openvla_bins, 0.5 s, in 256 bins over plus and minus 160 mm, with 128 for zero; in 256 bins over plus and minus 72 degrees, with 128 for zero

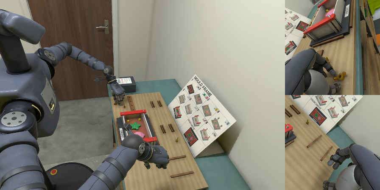R 47 280 724, -7 79 61, 90 -22 37, 33, tips 15 23 124, 24 71 125, 6 71 126, -10 40 66, -21 39 59. L -173 49 1237, 0 83 55, -68 -40 61, 8, tips 15 -30 124, 15 -63 125, 6 -44 75, -10 -40 66, -22 -39 60. Base. Camera 847, 7 -78 -62

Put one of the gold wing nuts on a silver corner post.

128 128 128 128 128 128 89 128 128 128 128 128 128 128 128 128 128 128 128 128 128 128 128 128 128 128 128 128 0 128 123 128 129 134 128 128 128 128 128 128 128 128 128 128 128 128 128
